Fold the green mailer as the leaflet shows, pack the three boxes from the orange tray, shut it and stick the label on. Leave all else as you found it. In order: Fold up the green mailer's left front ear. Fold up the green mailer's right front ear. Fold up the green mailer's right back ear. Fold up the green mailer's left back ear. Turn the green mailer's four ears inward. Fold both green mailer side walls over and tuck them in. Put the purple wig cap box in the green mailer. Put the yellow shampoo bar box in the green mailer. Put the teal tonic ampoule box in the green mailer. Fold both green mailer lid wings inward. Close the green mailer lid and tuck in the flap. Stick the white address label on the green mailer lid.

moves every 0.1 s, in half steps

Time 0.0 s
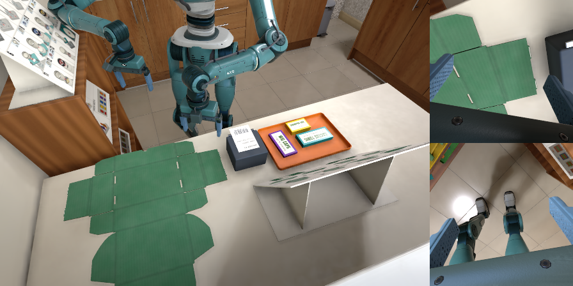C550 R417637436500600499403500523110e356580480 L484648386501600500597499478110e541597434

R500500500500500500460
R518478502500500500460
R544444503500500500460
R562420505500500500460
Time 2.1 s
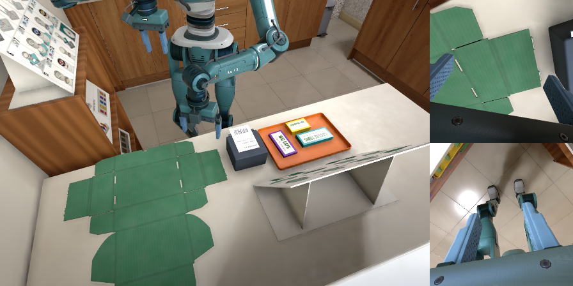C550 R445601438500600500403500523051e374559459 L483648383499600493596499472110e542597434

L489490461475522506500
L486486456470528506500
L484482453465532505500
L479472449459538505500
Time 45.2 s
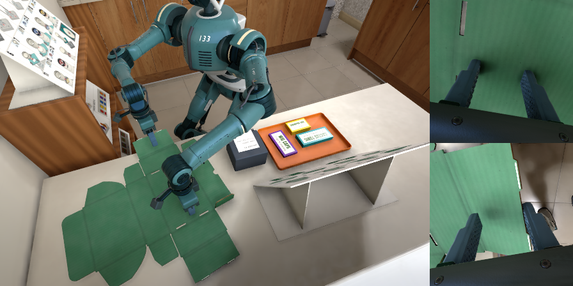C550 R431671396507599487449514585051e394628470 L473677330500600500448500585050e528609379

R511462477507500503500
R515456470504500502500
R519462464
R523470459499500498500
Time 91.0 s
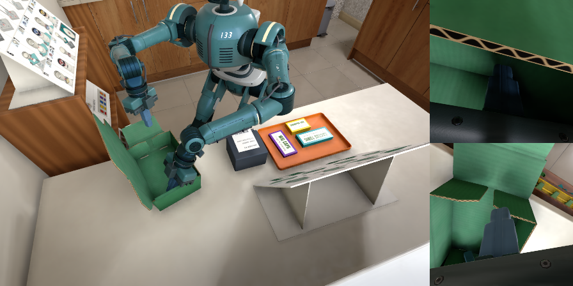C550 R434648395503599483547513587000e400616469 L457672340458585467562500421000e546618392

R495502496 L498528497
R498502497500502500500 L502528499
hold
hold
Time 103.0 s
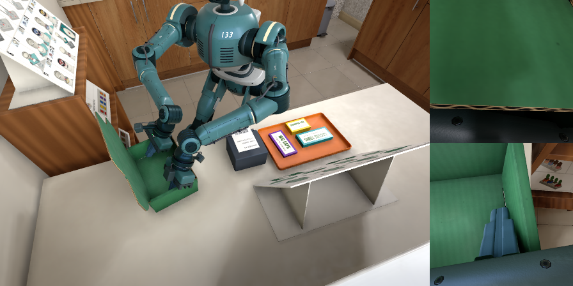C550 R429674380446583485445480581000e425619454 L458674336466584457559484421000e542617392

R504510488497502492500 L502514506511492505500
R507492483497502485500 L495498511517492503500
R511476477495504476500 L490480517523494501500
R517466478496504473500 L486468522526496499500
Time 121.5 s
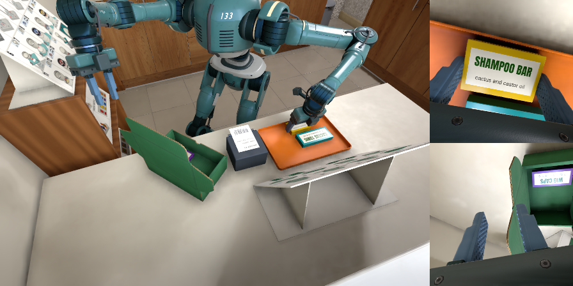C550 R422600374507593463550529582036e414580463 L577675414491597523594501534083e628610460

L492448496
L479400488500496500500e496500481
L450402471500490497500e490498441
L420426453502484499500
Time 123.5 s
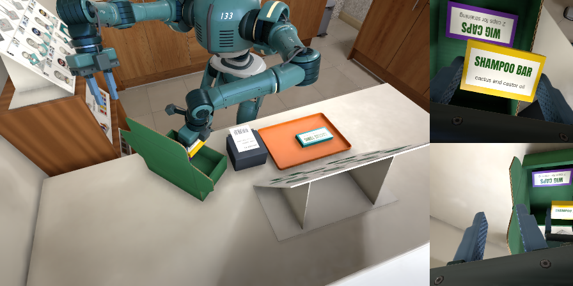C550 R422600374507593463550529582036e414580463 L473651373480597514556499583083e553591393

L420568498
L464598494
L491584494
L499550496500498500500
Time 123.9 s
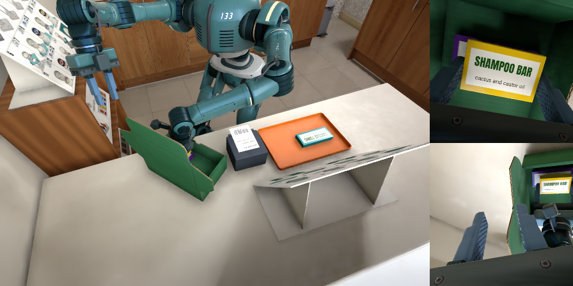C550 R422601374507593463550529582036e414580463 L461667373480597513553500585083e541599393

L502528496
L503524498
L502514499
hold
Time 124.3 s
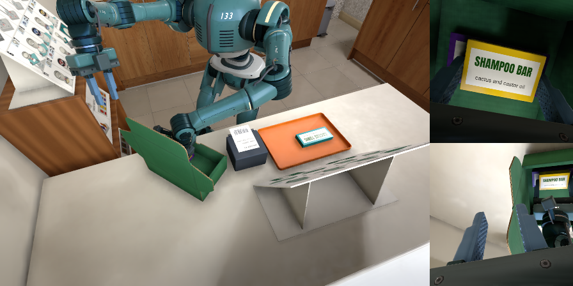C550 R422600374507593463550529582036e414580463 L461672372479597513552500585083e540602393

hold
L501504502500500500513
hold
hold
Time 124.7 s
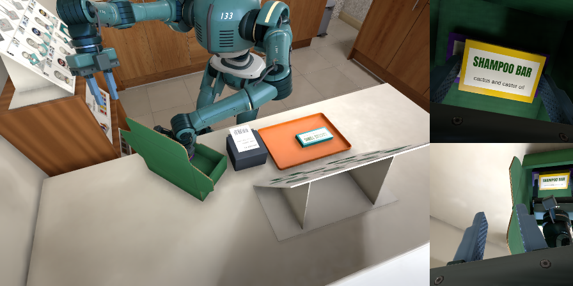C550 R422600374507593463550529582036e414580463 L462673372479597513553500585096e541602393

hold
L500466500e503478500
L502410499e507450500
L527386496500498500500e534438500
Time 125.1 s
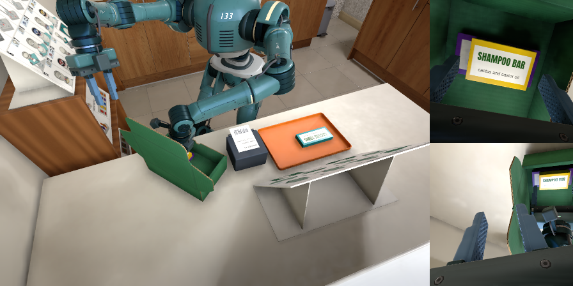C550 R422601374507593463550528582036e414580463 L462660372479597512552500585096e541597393

L570408495499494498500
L610446493499490496500
L632474490499486496500
L642492490499486496500
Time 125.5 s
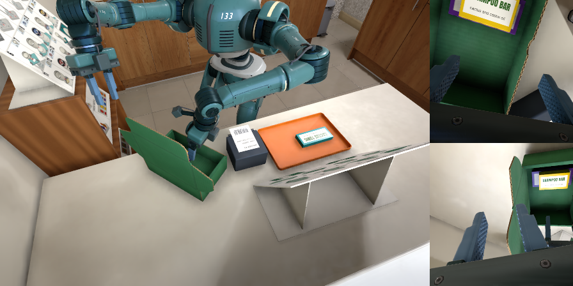C550 R422600374507593463550529582036e414580463 L486650370480598510545500589096e562589394

L642498493499486496500
L642498503498482494500
L639498519498474494500
L639500536499468491500e616510567
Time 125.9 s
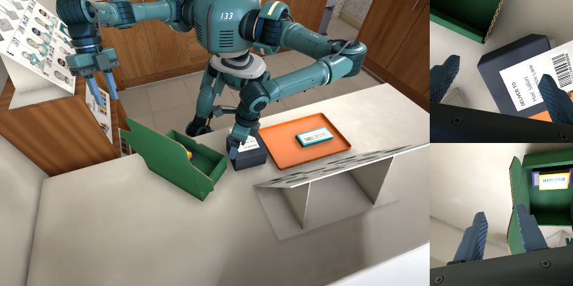C550 R422600374507593463550528582036e414580463 L516649373482598505530500595096e589591403

L636498546499466488500
L635498552499464488500
L635500552499462488500
L635502552499462488500
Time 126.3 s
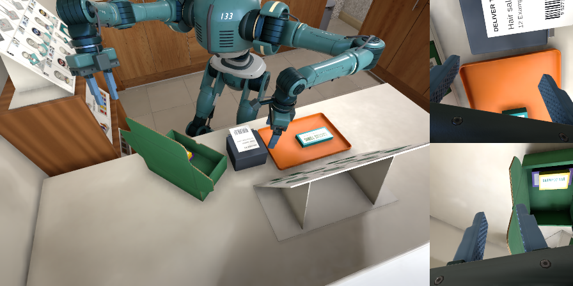C550 R422600374507593463550528582036e414580463 L545649383489599500504500600096e611598421

L635504552501464487500
L635508552502466489500
L635514552503466490500
L628534549503470490500e529552617
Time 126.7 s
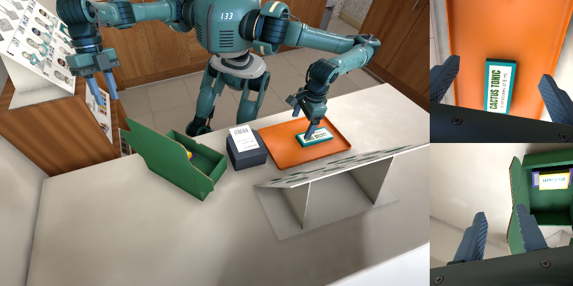C550 R422600374507593463550528582036e414580463 L573652395496600499478500598096e624610446

L614562544503474490500e517546610
L584564531503482493500
L539534514502492496500
hold
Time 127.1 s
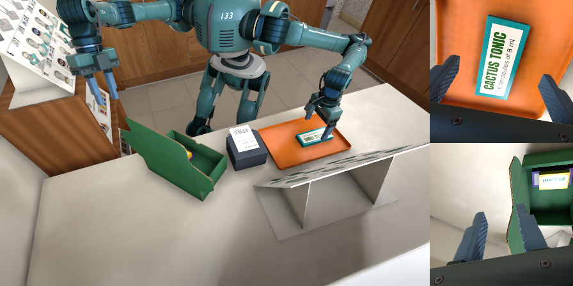C550 R422600374507593463550529582036e414579463 L587661400499600500468500595096e627616463

hold
hold
L502514499500500500480
L503528498
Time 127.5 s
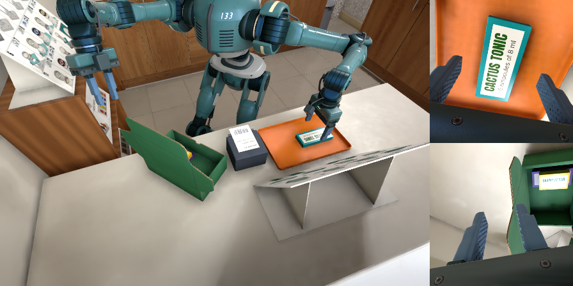C550 R422600374507593463550529582036e414580463 L587663400500600500468500595087e627616463

L503532498
L502532499
L500532500
L500534500e498508501
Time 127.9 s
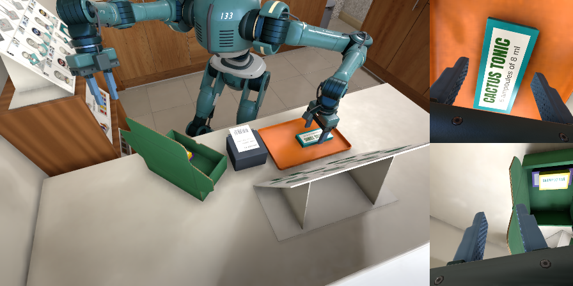C550 R422600374507593463550529582036e414580463 L588670400500600500468499595076e627615463

L500534500
L502532499
L500518500
L500506500
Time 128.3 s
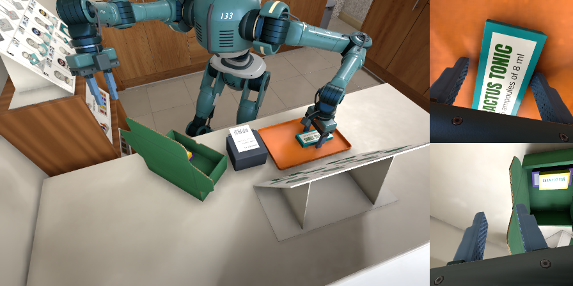C550 R422600374507593463550529582036e414580463 L588676399500600500468499595076e627616463

hold
L500500500
L500500500500500500477
hold
hold
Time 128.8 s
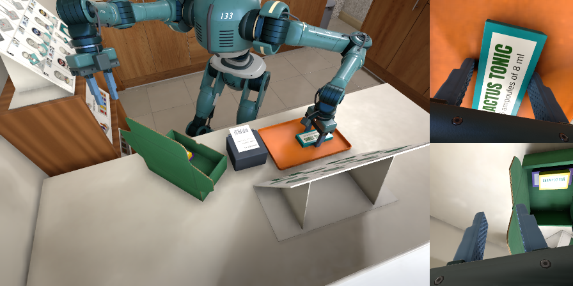C550 R422600374507593463550529582036e414580463 L588676399500600500468500595060e627616463

hold
hold
hold
L500500500500500500495
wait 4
L489444495500506500500
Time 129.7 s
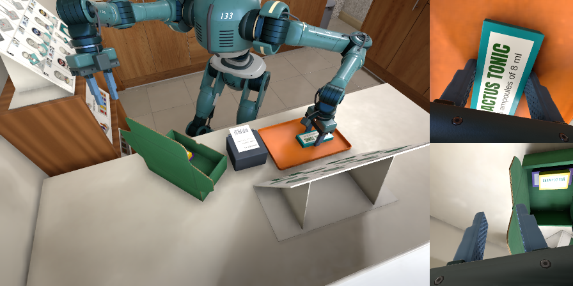C550 R422600374507593463550529582036e414580463 L588675400500600501468499595056e627616463

L473394490500516500500e499492471
L438398478500538500500e492482430
L406424464500560500500e485466396
L388442457500570500500e473452379
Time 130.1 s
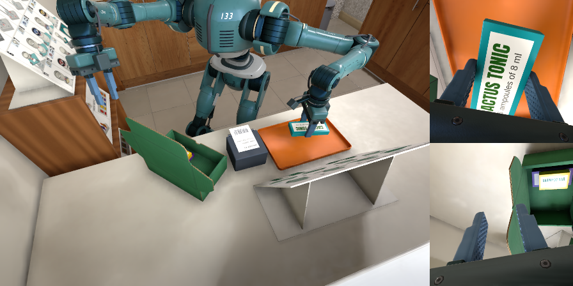C550 R422600374507593463550529582036e414580463 L572655393500600500501500600056e625611450

L387456458500572500500e460450381
L392472459500574500500
L396484461498574501500
L403494463498574501500
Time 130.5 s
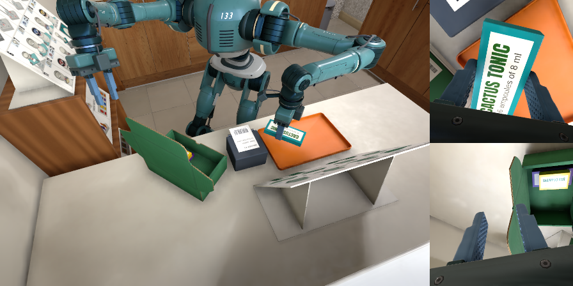C550 R422600374507593463550529582036e414579463 L549649385500600500553500585056e615600426

L404498465500574500500
L406500464501574502500
L405500462500572503500
L405500462498574501500
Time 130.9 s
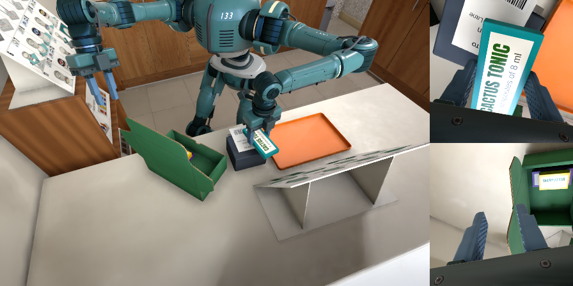C550 R422600374507593463550529582036e414579463 L529649377500600500590500544056e599592409

L403502463498574501500e412474445
L400502463500574500500e405478449
L397502462500572500500e403486456
L385504466500570503500e391496460
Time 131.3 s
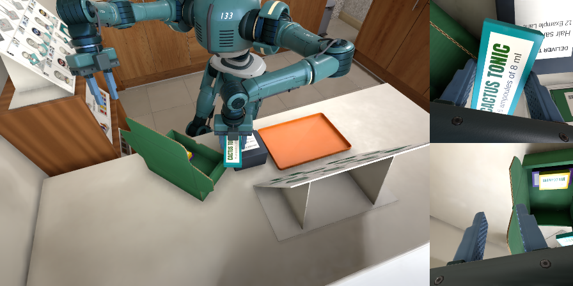C550 R422600374507593463550529582036e414579463 L507650369500600501600500491056e578588398

L375510466500568503500e378502466
L375524469498562501500
L387546472498554501500
L430584481498534501500
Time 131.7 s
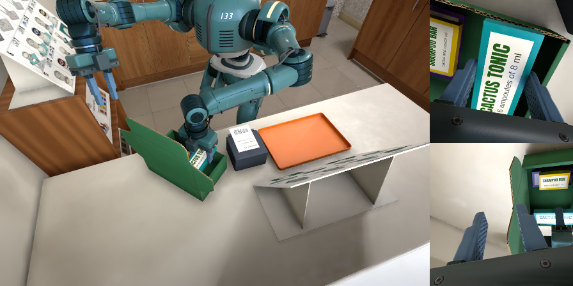C550 R422600374507593463550529582036e414580463 L481657363500600501586500450056e552591393

L470612489498514501500
L495592493
L502548496
L503526498
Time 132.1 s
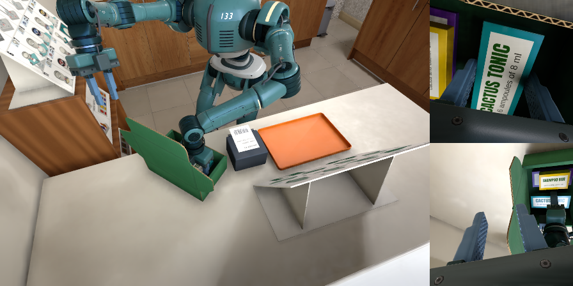C550 R422600374507593463550529582036e414580463 L479673362500600500585500447056e546600392

L503524500
L503516500
hold
hold
L500500500500500500500
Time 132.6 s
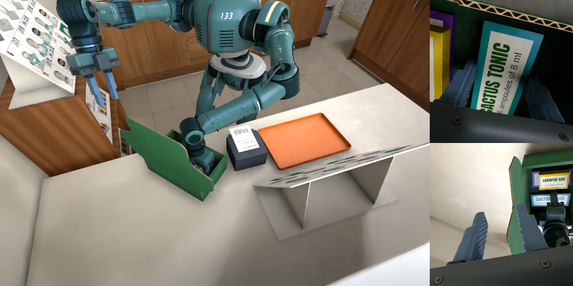C550 R422600374507593463550529582036e414580463 L480675362500600500585500447056e546601392

hold
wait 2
L500500500500500500513
hold
hold
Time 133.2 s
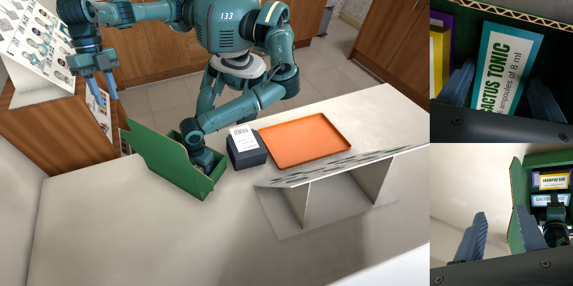C550 R422600374507593463550529582036e414580463 L480675362500600500585500447065e546601392

hold
L500498500
L503460500
L505410504
